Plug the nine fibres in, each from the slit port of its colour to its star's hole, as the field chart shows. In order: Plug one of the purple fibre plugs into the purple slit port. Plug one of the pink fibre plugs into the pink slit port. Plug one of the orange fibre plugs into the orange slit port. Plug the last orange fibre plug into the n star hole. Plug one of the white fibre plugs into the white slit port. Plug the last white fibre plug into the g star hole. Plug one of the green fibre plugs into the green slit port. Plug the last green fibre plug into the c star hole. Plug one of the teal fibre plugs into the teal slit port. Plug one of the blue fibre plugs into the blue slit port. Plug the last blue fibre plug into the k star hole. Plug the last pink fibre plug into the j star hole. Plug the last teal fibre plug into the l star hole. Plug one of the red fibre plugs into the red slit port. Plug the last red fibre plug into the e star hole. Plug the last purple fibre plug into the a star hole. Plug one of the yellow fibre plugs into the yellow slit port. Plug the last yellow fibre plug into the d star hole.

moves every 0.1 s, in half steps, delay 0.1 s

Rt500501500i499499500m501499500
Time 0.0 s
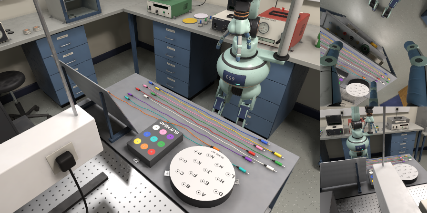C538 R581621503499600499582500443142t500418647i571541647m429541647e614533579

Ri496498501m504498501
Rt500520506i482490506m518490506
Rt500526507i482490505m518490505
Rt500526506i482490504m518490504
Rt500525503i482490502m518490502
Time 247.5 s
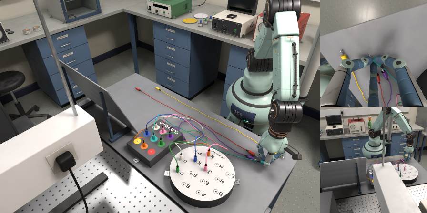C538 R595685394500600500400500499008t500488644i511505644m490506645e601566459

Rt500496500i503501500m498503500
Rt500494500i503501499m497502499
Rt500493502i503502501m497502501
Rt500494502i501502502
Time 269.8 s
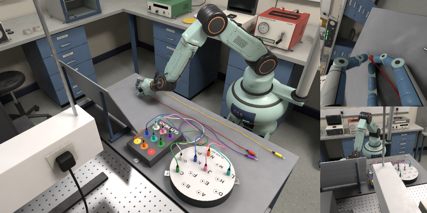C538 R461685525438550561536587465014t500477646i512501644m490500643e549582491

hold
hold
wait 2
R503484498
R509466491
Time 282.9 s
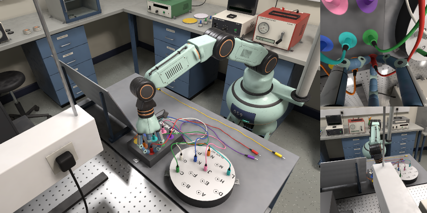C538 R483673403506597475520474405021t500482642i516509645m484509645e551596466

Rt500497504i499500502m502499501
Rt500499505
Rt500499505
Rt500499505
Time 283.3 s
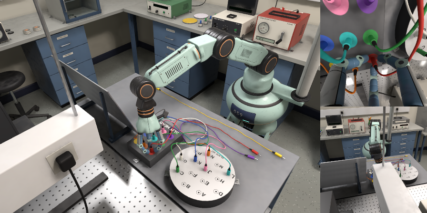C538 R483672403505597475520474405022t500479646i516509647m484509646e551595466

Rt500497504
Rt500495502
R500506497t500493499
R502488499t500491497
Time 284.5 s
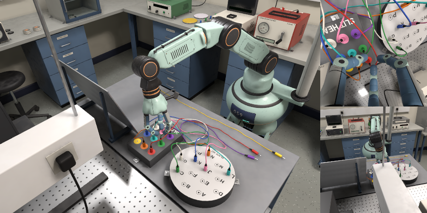C538 R497652410520596481484484403023t500476646i515509647m485509646e557584470

R566504526517544468500
R563506526517544468500
R563506526515544467500
R562506524514542468500
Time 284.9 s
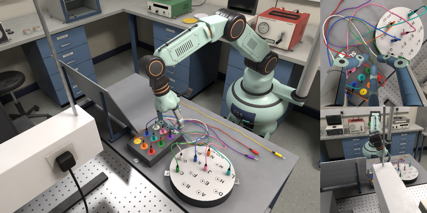C538 R512653416536592483451503413023t500477646i515509647m485509646e561578473

R561508523515542469500
R562508522517542468500
R561510520517542468500
R559512517517542468500
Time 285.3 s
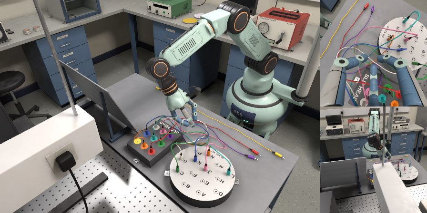C538 R526655420550584478430525433023t500477646i515509647m485509646e565573476

R561512515514544468500
R562516514514544468500
R562516514515542469500
R561518510517542468500
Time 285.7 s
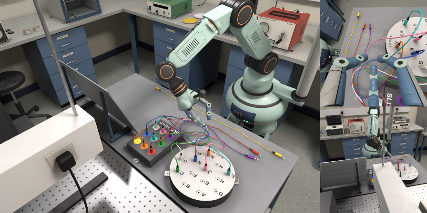C538 R539658423560574469421548462023t500477646i515509647m485509646e568569480

R563520509517542468500
R564522506515542469500
R568524505515544469500
R567526504515542469500
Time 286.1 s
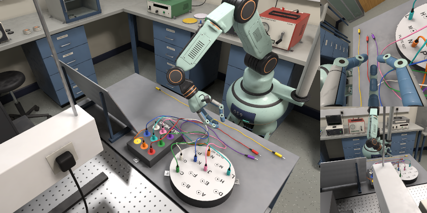C538 R554662424564563456428569494023t500477646i515509647m485509646e572565482

R566528502515542469500
R570532498515544469500
R570536494515542469500
R565540490514538472500
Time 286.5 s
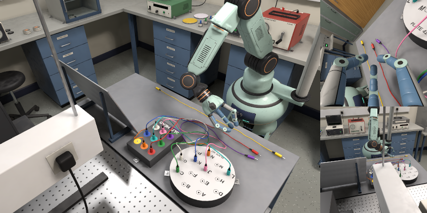C538 R568668424561554442448583523023t500477646i515509647m485509646e574564482

R555544485512534476500
R536538481507522485500
R524532482503510493500
R512518489502502499500
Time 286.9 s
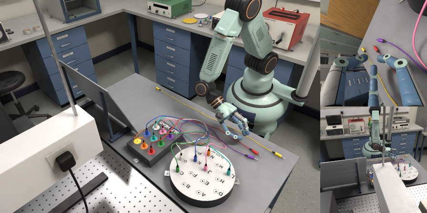C538 R578677420556550434468587538023t500477646i515509647m485509646e573566478

hold
hold
R498500501
hold
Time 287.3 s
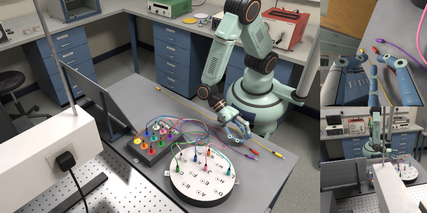C538 R579678419556550434468587538023t500477646i515509647m485509646e573567477

hold
R510502483
R521504468
R527510458500498500500
R527514458500498500500
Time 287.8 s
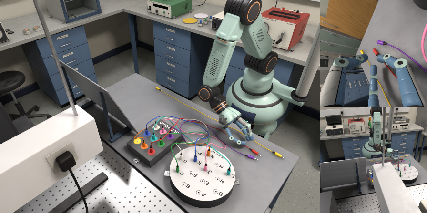C538 R582679414556550434468587538023t500477646i515509647m485509646e574568474

R519520469
R512524482
R506524491
R503520498
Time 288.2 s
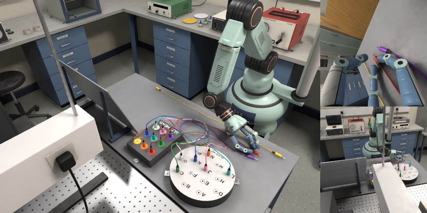C538 R586684408557550434468587538023t500477646i515509647m485509646e572572469

R502510499
R502508499i500505501m500503501
R502506499i500508501m500506502
Ri500512502m500510503
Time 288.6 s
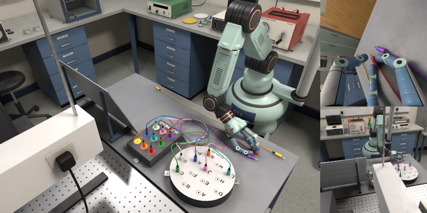C538 R586685408556550434468587538020t500477646i515505646m485505646e572572469

Ri500515502m501513503
Ri489504499m510503500
Ri482496491m518496491
Ri483496491m516496491
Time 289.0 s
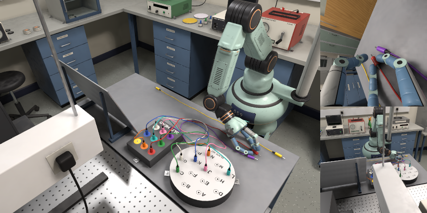C538 R586685408556550434467587538018t500477646i512506646m488506647e572572469

Ri487499493m513498492
Ri489502495m513501494
Ri489503496
Rm512502495
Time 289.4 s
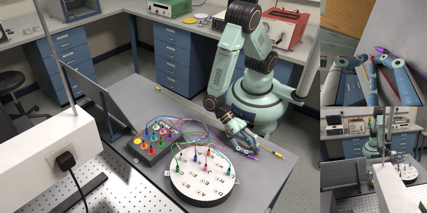C538 R586685408556550434468587538015t500477646i511503644m489503645e572572468

hold
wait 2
Ri484494490m516494490
hold
Ri484495490
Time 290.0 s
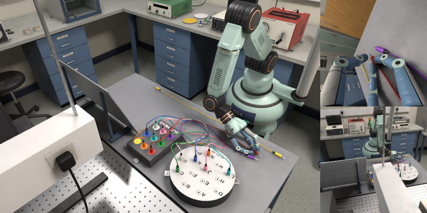C538 R586685408556550434468587538014t500477646i511502644m489502644e572572468

Ri485498492m516497492
Ri485498492m515499492
hold
Ri485497492
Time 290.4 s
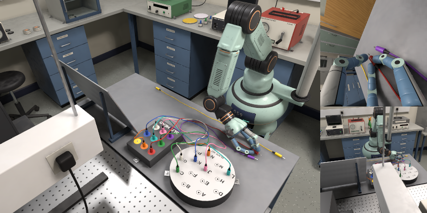C538 R586686408556550434468587538014t500477646i510500643m489500644e572572468

hold
hold
R496484505
R491466509501498502500
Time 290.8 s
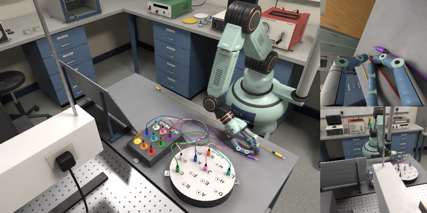C538 R586685408557550434468587538014t500477646i511500643m489500644e572572469

R483444507505494514500
R475432503509488526500
R463428490513480538500
R453436472516476545500
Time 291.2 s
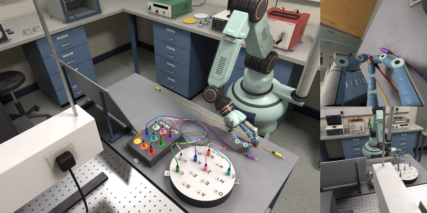C538 R582673410553560440454580539014t500477646i511500643m489500643e584560479

R448446459518478549500
R448456451518478549500
R449464450516476550500
R450470447516476550500
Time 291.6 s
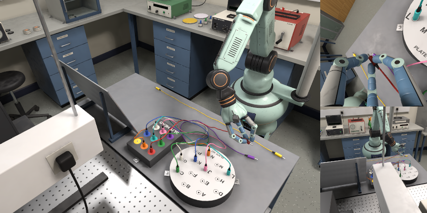C538 R570663401536583458423552537014t500477646i511500643m489500643e591557480

R453474448516476550500
R453474448517476552500
R454474450516476550500
R453476448516476550500
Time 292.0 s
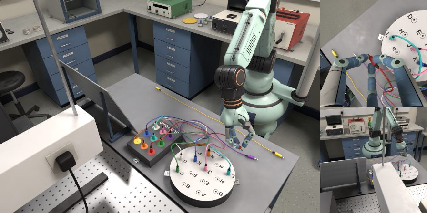C538 R559657391508596473405515526014t500477646i511500643m489500643e592559474

R454478450516478550500
R451480449517476552500
R448488449517476552500
R445498448517476552500
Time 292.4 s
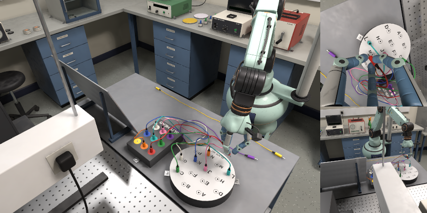C538 R547651380476596484403477508014t500477646i511500643m489500643e593565464

R442516451516476550500
R441536456515478548500
R453552472511484536500
R469558488508490521500
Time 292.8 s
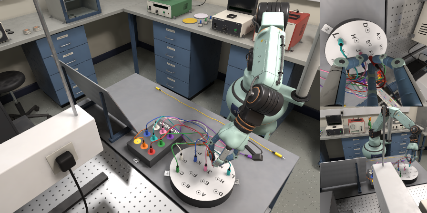C538 R534655369447584488417446490014t500477646i511500643m489500643e592573453

R479552498505494511500
R486540501
R494524502
hold
